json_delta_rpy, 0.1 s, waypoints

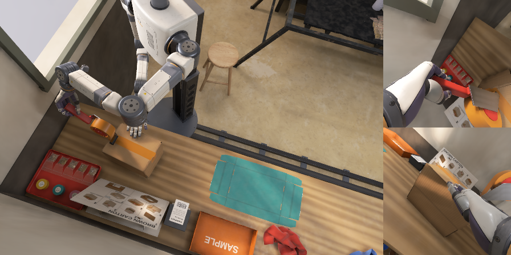R 345 183 944, 25 26 -93, 65 67 36, 30, tips 55 104 75, 27 144 97, 4 154 102, -18 145 97, -40 123 85. L 578 54 1197, 11 61 -79, -58 68 45, 16, tips 7 -30 123, 18 -59 125, 4 -62 127, -13 -55 120, -27 -56 109. Base. Camera 510 734 2241, -28 -26 -92, -79 61 6

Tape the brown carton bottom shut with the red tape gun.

{"right": {"position": {"x": 0.3, "y": -1.9, "z": -10.9}, "rotation": {"roll": -2.0, "pitch": 2.4, "yaw": 0.1}, "grip": 0.15, "thumb": {"thumb_x": -0.1, "thumb_y": 0.0, "thumb_z": 0.0}, "index": {"index_x": -0.7, "index_y": -3.8, "index_z": 3.5}, "middle": {"middle_x": -1.0, "middle_y": -14.5, "middle_z": 13.4}, "ring": {"ring_x": 0.0, "ring_y": -1.0, "ring_z": 0.4}, "little": {"little_x": 0.0, "little_y": -0.1, "little_z": 0.1}}, "left": {"position": {"x": 3.5, "y": -4.1, "z": -2.1}, "rotation": {"roll": -1.5, "pitch": -0.8, "yaw": -0.2}, "grip": 0.01, "thumb": {"thumb_x": 18.7, "thumb_y": -40.0, "thumb_z": -18.1}, "index": {"index_x": 2.5, "index_y": 22.5, "index_z": -10.6}, "middle": {"middle_x": 0.4, "middle_y": 14.3, "middle_z": -7.0}, "ring": {"ring_x": 0.8, "ring_y": 5.1, "ring_z": -1.9}, "little": {"little_x": 0.1, "little_y": 0.0, "little_z": 0.0}}, "base": {"forward": 0.2, "left": -0.1, "turn_left": 0.0}}
